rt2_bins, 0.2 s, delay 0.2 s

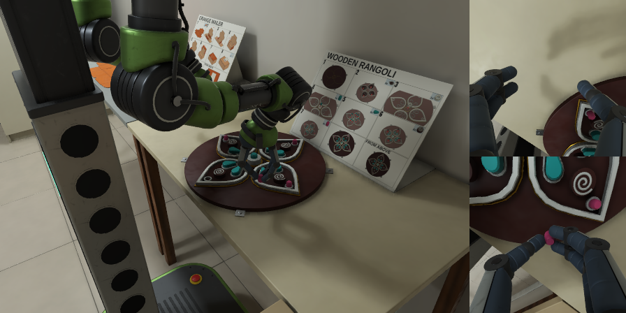R 258 -141 83, 0 -2 -100, 83 -56 1, 5, tips 0 -12 145, 12 10 147, -12 11 147. L 338 302 75, 0 0 -100, 71 -71 0, 80, tips 0 49 145, 12 -48 147, -12 -48 147. Base. Camera -180 -726 598, 45 72 -53, 83 -56 -5

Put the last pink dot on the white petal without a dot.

0 109 162 126 126 127 164 255 128 128 128 128 128 128 128 128 128 128 128 128 128 128 128 94 128 128 128 128 128 128 128 128 128 128 128 128
